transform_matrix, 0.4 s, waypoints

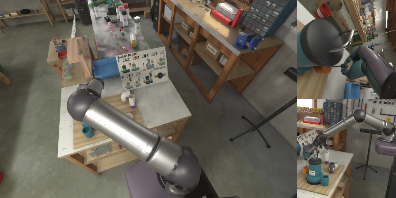R 708 308 1035, 45 -5 -89, 28 96 9, 5, tips 15 33 124, 16 59 126, 7 45 62, -10 43 55, -22 42 51. Base. Camera 14 130 1764, 57 -22 -80, -36 -93 0
matrix: -0.848 0.277 0.453 0.708 0.286 0.957 -0.049 0.308 -0.447 0.088 -0.890 1.035; gripper: 0.005; thumb: 0.015 0.033 0.124; index: 0.016 0.059 0.126; middle: 0.007 0.045 0.062; ring: -0.010 0.043 0.055; little: -0.022 0.042 0.051
base: 0.000 0.000 0.000

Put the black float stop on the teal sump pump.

matrix: -0.847 0.277 0.454 0.706 0.287 0.957 -0.049 0.308 -0.448 0.089 -0.890 1.034; gripper: 0.006; thumb: 0.015 0.031 0.124; index: 0.016 0.061 0.126; ring: -0.010 0.043 0.056; little: -0.021 0.041 0.051
